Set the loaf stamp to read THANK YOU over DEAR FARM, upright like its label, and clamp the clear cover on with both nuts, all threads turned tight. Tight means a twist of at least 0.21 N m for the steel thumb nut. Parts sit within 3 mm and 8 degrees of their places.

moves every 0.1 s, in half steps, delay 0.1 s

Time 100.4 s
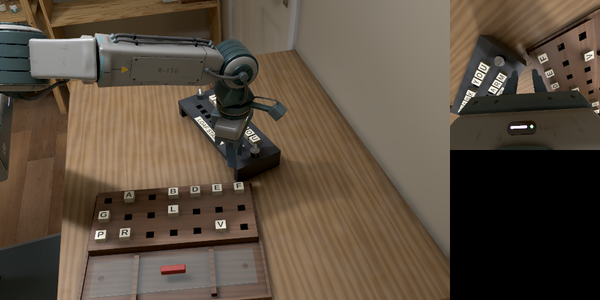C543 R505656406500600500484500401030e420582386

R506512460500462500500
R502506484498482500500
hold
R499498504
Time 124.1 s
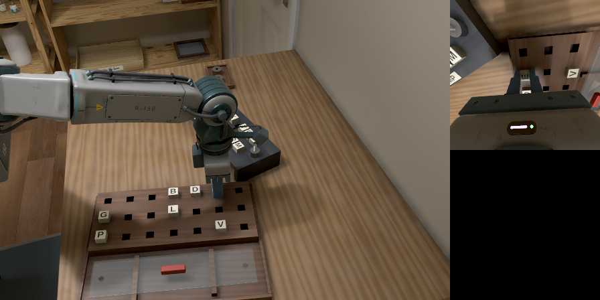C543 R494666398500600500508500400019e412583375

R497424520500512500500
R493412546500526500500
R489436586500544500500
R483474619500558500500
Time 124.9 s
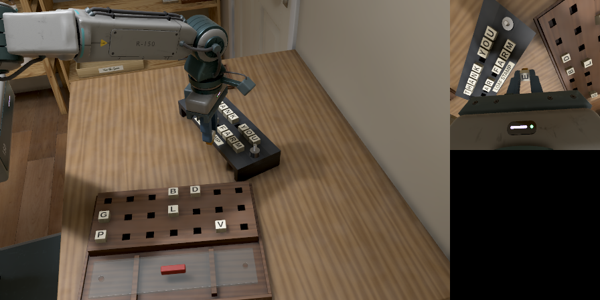C543 R489650431500600499453499412019e416566392

R482500633500566500500
R482500625500562500500
R487508596502548500500
R492514558500534500500
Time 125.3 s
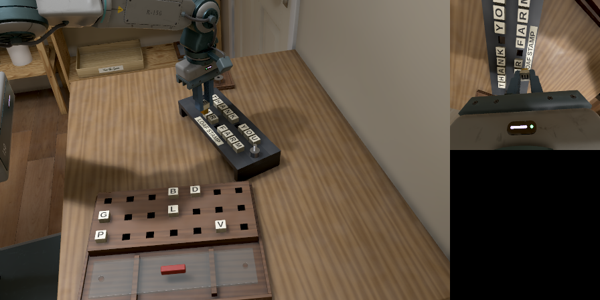C543 R486650458500600499419499441019e421563407

R496510524
R499504506500506498500
hold
hold
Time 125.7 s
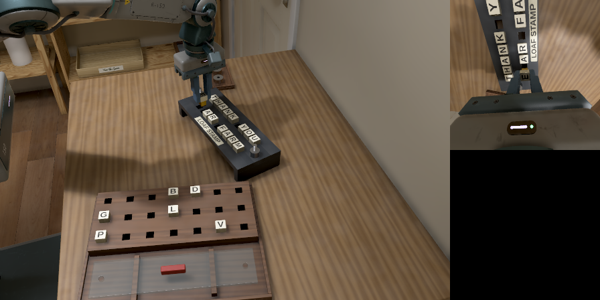C543 R485652463500600499414500450019e422563409

hold
R500510500
R502522499
R502532499
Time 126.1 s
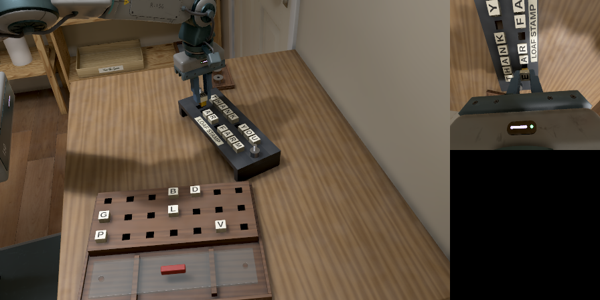C543 R485652462500600500413500450019e422563409

R502532500
R500530500
R498526500
R500516500
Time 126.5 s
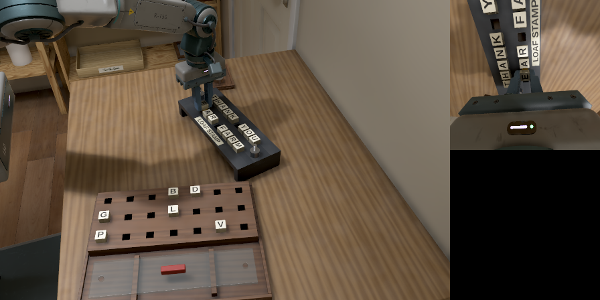C543 R485659462500600500413500450019e424567409

R500506500
hold
hold
R500500500500500500511
hold
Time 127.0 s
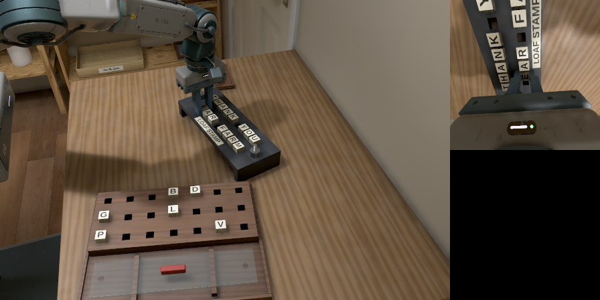C543 R485661462500600500414500450019e424568409

hold
hold
R500490500
R500474500
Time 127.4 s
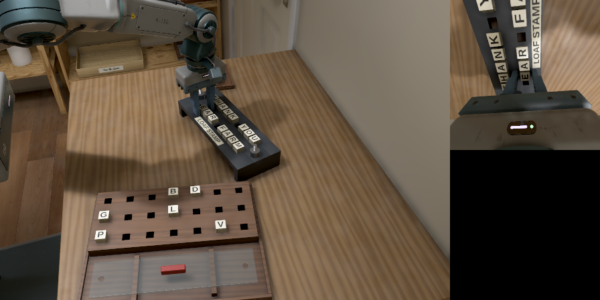C543 R485660462500600500414500450030e424567409

R497466477500494500500
R497472435500480500500
R496484398500462502500
R495492379501446502500
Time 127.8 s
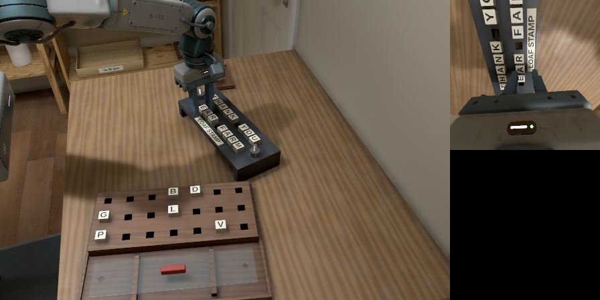C543 R485655454500600499418500442030e421565405

R494498375502436500500
R494500373500434500500
R494502375500432500500
R496504375500432500500
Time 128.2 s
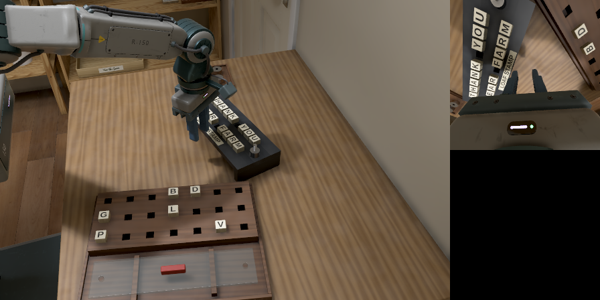C543 R484655426500600500456500410030e412567384

R497508378500434500500
R496516382498436500500
R497518403498446500500
R497516429500462500500
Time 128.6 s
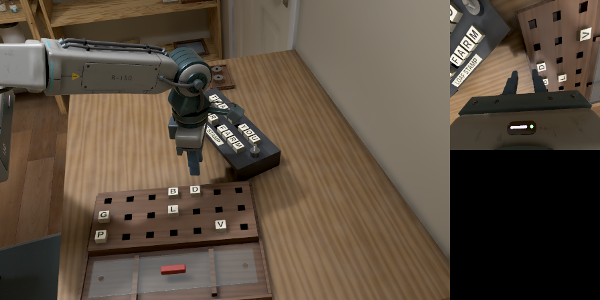C543 R483657402500600500498500400030e405572372

R497510460500478500500
R500504484500490500500
R500500498
hold
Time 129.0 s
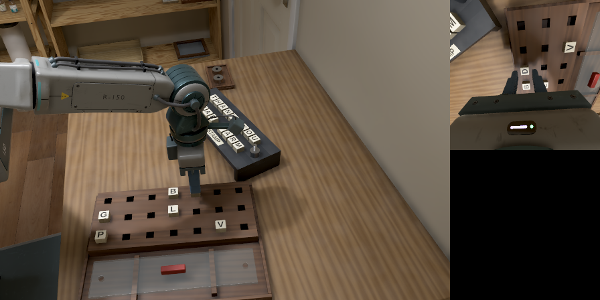C543 R483659397500600500508500400030e403574369

hold
R500506500
R498512500
R498524500
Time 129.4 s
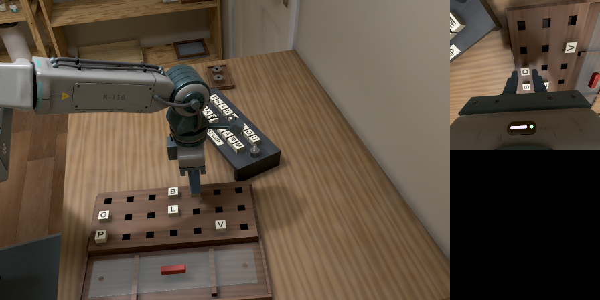C543 R483660397500600500508500400030e403575369

R498530501
R500530502
R502520500
R500510500
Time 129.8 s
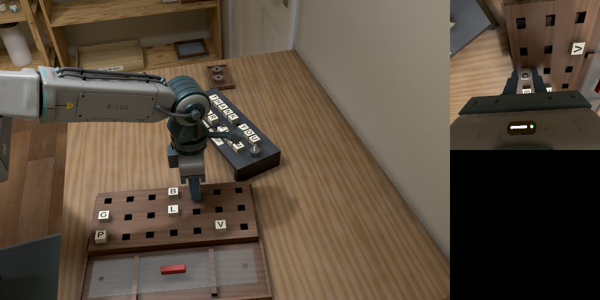C543 R483665397500600500508500400030e404578369

hold
hold
R500498500500500500482
hold
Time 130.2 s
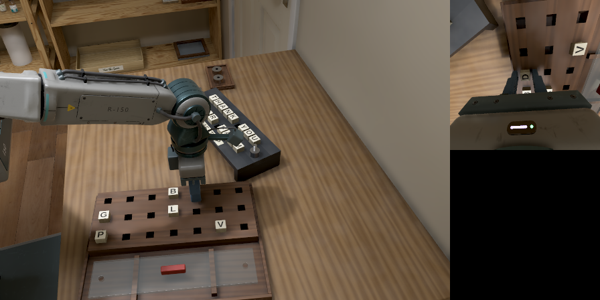C543 R483666397500600500508500400030e404578369

hold
hold
hold
R500500500
R500500500500500500490
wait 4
R500482500
R500462502
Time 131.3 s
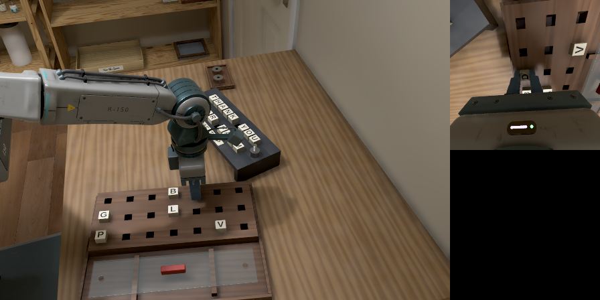C543 R483665397500600500508500400019e404577369

R499430512498508500500
R501414531498516500500
R499432570500532500500
R499468607502546500500
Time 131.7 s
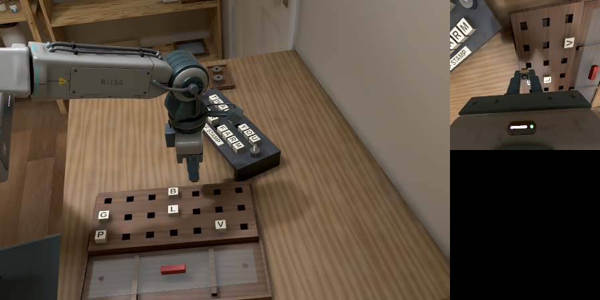C543 R483650404501600500496500400019e403568373

R500494626500556502500
R501498630500558502500
R500500628500558500500
R498500627500558498500
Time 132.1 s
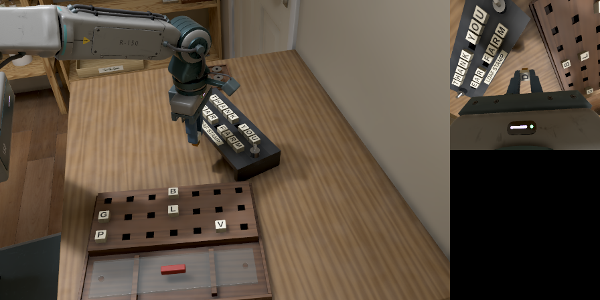C543 R483649426499600499463499407019e409564383

R500500628500558498500
R500500628500558500500
R501500624502556500500
R499500613502552500500
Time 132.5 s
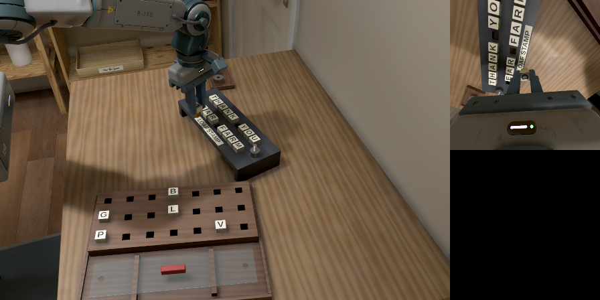C543 R482650455500600500426500433019e418561403

R498506582500540500500
R500512549500526500500
R501512521500514500500
hold
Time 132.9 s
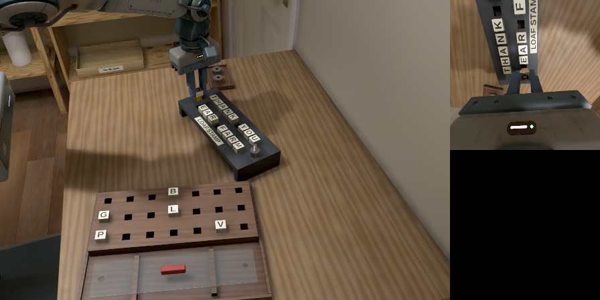C543 R482652468499600500414499450019e422562412

hold
hold
R500510500
R500524500
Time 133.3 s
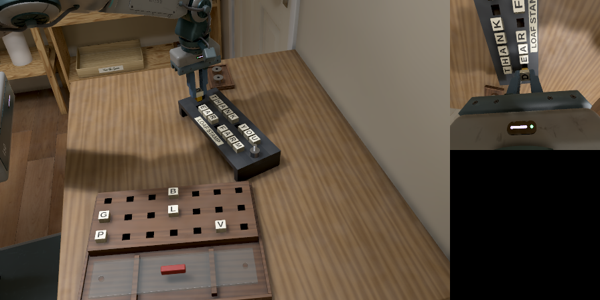C543 R482652468500600500413499450019e422562412

R500532502
R500534500
R498532500
R498528500
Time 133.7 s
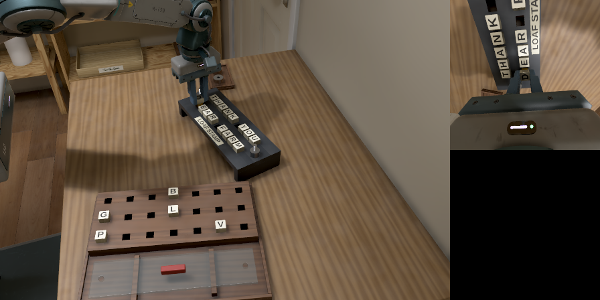C543 R482659468499600500413499450019e424565412

R500516500
hold
hold
hold
R498500500500502500511
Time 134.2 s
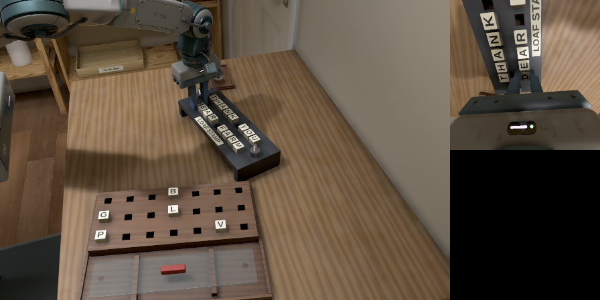C543 R482661468500600500413499450019e424566412

hold
R500500500
hold
R500488500500498500500
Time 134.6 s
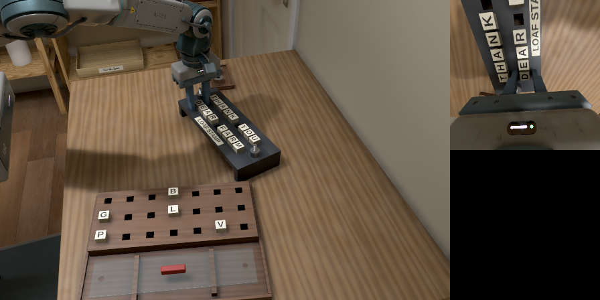C543 R482661468500600500413499451030e424566412

R500468500
R498452475500490500500
R496448433500478500500
R494460391500468500500
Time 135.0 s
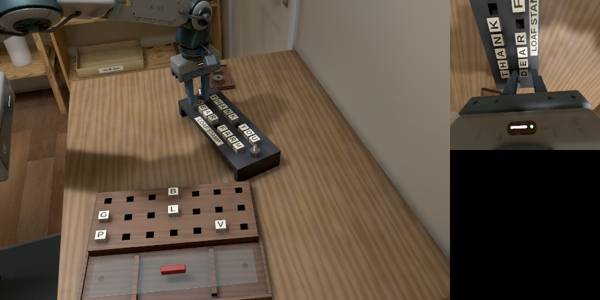C543 R482654465500600500416499446030e423563411

R493480369500462500500
R493496362500460500500
R491500360500462500500
R492500358500462500500
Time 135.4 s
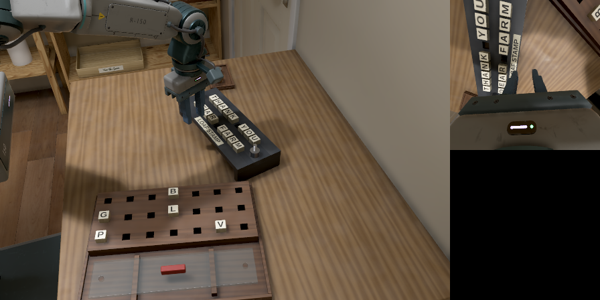C543 R481651435500600500435500424030e412560390

R492500358500462500500
R492500358500462500500
R492500358500462500500
R492500358500462502500
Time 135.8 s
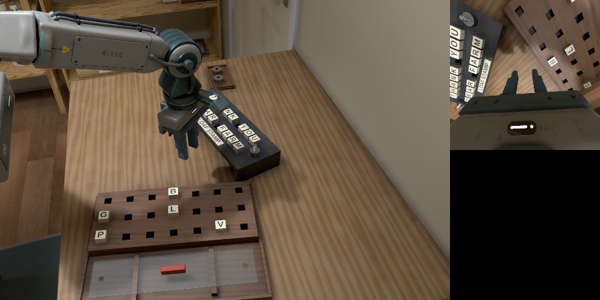C543 R479650410500600500454500411030e404562378

R492500358500460502500
R491506360500460500500
R491514360500462500500
R493524362498462500500
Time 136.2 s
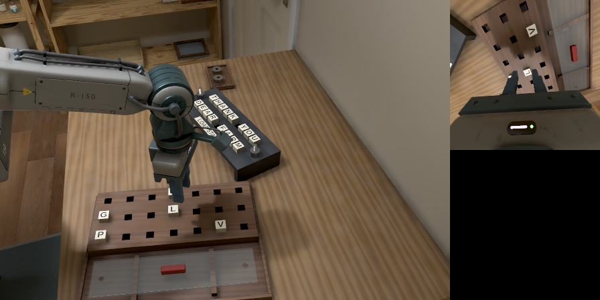C543 R477651381500600501480500402030e395568365

R494530367498462500500
R493528385498468500500
R494520414500476500500
R497510452500484500500
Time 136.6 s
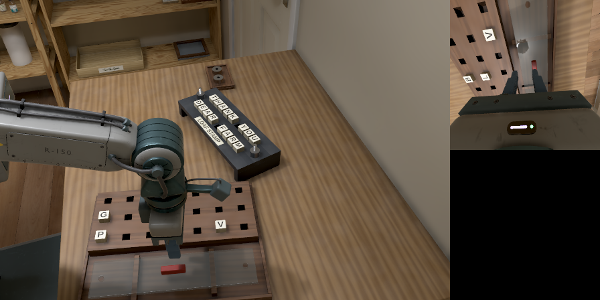C543 R476657354500600500505500400030e390578357

R498504481
hold
R500500500
hold
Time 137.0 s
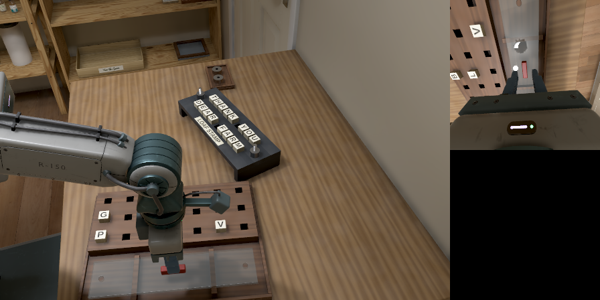C543 R476658351500600500508500400030e390580356

hold
R500506502
R498516501
R496530501
R496538501
